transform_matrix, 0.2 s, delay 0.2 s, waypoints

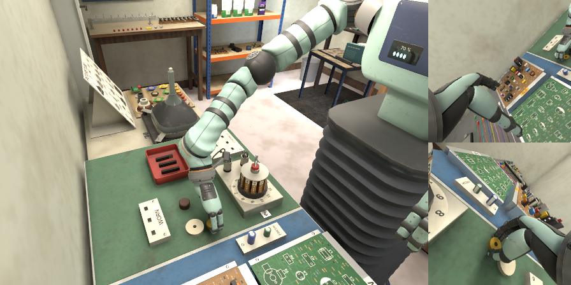R 536 -61 17, 0 0 -100, 15 99 0, 26, tips 13 21 105, 20 59 105, 6 59 106. L 397 245 316, 0 0 -100, -100 0 0, 81, tips 13 10 103, 18 -89 104, 3 -90 105. Base. Camera 715 301 562, -36 -72 -59, -90 43 2
right matrix: -0.989 0.150 -0.001 0.536 0.150 0.989 0.002 -0.061 0.002 0.002 -1.000 0.017; gripper: 0.026; thumb: 0.013 0.021 0.105; index: 0.020 0.059 0.105; middle: 0.006 0.059 0.106
left matrix: 0.000 -1.000 -0.001 0.397 -1.000 0.000 0.000 0.245 0.000 0.001 -1.000 0.316; gripper: 0.081; thumb: 0.013 0.010 0.103; index: 0.018 -0.089 0.104; middle: 0.003 -0.090 0.105
base: 0.000 0.000 0.000

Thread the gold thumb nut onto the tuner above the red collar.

right matrix: -0.989 0.150 0.000 0.536 0.150 0.989 0.002 -0.061 0.000 0.002 -1.000 0.015; gripper: 0.023; thumb: 0.013 0.020 0.105; index: 0.020 0.052 0.105; middle: 0.006 0.058 0.105
left matrix: 0.000 -1.000 -0.001 0.397 -1.000 0.000 0.000 0.244 0.000 0.001 -1.000 0.317
